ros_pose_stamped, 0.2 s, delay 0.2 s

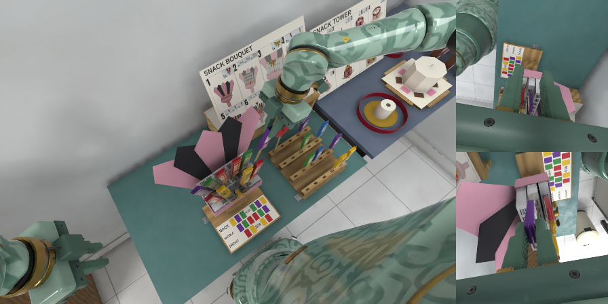R 401 -140 370, 0 28 -96, -100 1 0, 11. L 358 312 437, 1 -18 -98, 100 -1 1, 22. Base. Camera 190 105 905, 38 -21 -90, -58 -82 -5
right_pose: {position: {x: 0.4011, y: -0.1400, z: 0.3705}, orientation: {x: -0.698, y: 0.702, z: 0.100, w: 0.102}}
right_gripper: {position: 0.0113}
left_pose: {position: {x: 0.3582, y: 0.3123, z: 0.4365}, orientation: {x: 0.708, y: 0.700, z: -0.060, w: 0.069}}
left_gripper: {position: 0.0216}
base: {forward: 0.0000, left: 0.0000, turn_left: 0.000}

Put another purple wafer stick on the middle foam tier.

right_pose: {position: {x: 0.4004, y: -0.1140, z: 0.3663}, orientation: {x: -0.697, y: 0.701, z: 0.107, w: 0.108}}
right_gripper: {position: 0.0090}
left_pose: {position: {x: 0.3584, y: 0.3122, z: 0.4367}, orientation: {x: 0.708, y: 0.700, z: -0.060, w: 0.070}}
base: {forward: 0.0001, left: 0.0001, turn_left: 0.000}
